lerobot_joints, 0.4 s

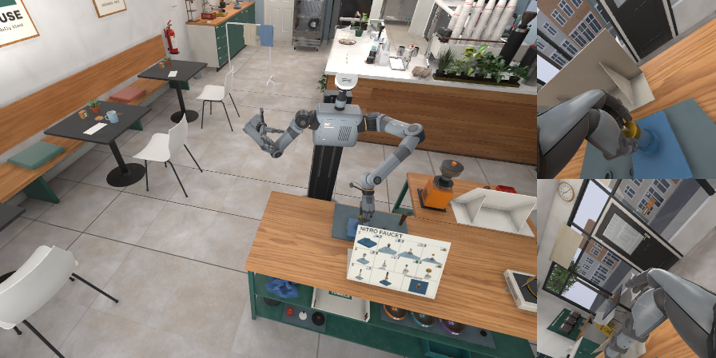R joints 4 31 57 119 -86 81 -118, 417 -365 515, 42 91 1, 90 -41 -10, 96, tips 17 -13 122, 29 106 123, 6 107 125, -18 107 121. L joints 96 59 -110 98 -120 47 -97, 597 149 138, 1 1 -100, -100 -10 -1, 28, tips 17 -24 124, 26 -69 124, 6 -67 124, -14 -42 57. Torso joints 680. Base. Camera 1649 -283 1315, -74 -8 -67, -11 99 0
{"right_j1.pos": 4.2, "right_j2.pos": 30.7, "right_j3.pos": 56.8, "right_j4.pos": 118.8, "right_j5.pos": -85.9, "right_j6.pos": 80.8, "right_j7.pos": -118.0, "right_grip.pos": 100, "right_thumb_x.pos": 16.8, "right_thumb_y.pos": -12.7, "right_thumb_z.pos": 121.9, "right_index_x.pos": 29.1, "right_index_y.pos": 106.0, "right_index_z.pos": 123.5, "right_middle_x.pos": 5.6, "right_middle_y.pos": 107.0, "right_middle_z.pos": 124.6, "right_ring_x.pos": -18.0, "right_ring_y.pos": 106.8, "right_ring_z.pos": 121.1, "left_j1.pos": 96.5, "left_j2.pos": 59.1, "left_j3.pos": -110.1, "left_j4.pos": 97.9, "left_j5.pos": -120.3, "left_j6.pos": 46.7, "left_j7.pos": -96.9, "left_grip.pos": 29, "left_thumb_x.pos": 16.7, "left_thumb_y.pos": -23.7, "left_thumb_z.pos": 123.6, "left_index_x.pos": 25.6, "left_index_y.pos": -69.5, "left_index_z.pos": 124.2, "left_middle_x.pos": 5.6, "left_middle_y.pos": -67.5, "left_middle_z.pos": 124.4, "left_ring_x.pos": -13.5, "left_ring_y.pos": -42.4, "left_ring_z.pos": 56.8, "t1.pos": 680.5, "forward.pos": 0.0, "left.pos": 0.0, "turn_left.pos": 0.0}

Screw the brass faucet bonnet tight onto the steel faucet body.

{"right_j1.pos": 4.3, "right_j2.pos": 30.9, "right_j3.pos": 56.8, "right_j4.pos": 118.8, "right_j5.pos": -86.0, "right_j6.pos": 80.8, "right_j7.pos": -117.8, "right_grip.pos": 100, "right_thumb_x.pos": 16.8, "right_thumb_y.pos": -12.7, "right_thumb_z.pos": 121.9, "right_index_x.pos": 29.1, "right_index_y.pos": 105.9, "right_index_z.pos": 123.5, "right_middle_x.pos": 5.6, "right_middle_y.pos": 107.0, "right_middle_z.pos": 124.6, "right_ring_x.pos": -18.0, "right_ring_y.pos": 106.8, "right_ring_z.pos": 121.1, "left_j1.pos": 98.1, "left_j2.pos": 62.9, "left_j3.pos": -116.7, "left_j4.pos": 95.1, "left_j5.pos": -105.5, "left_j6.pos": 25.5, "left_j7.pos": -131.4, "left_grip.pos": 15, "left_thumb_x.pos": 16.6, "left_thumb_y.pos": -24.8, "left_thumb_z.pos": 123.6, "left_index_x.pos": 25.6, "left_index_y.pos": -68.6, "left_index_z.pos": 123.8, "left_middle_x.pos": 5.6, "left_middle_y.pos": -67.1, "left_middle_z.pos": 124.0, "left_ring_x.pos": -13.3, "left_ring_y.pos": -41.6, "left_ring_z.pos": 57.2, "t1.pos": 679.5, "forward.pos": 0.0, "left.pos": 0.0, "turn_left.pos": 0.0}
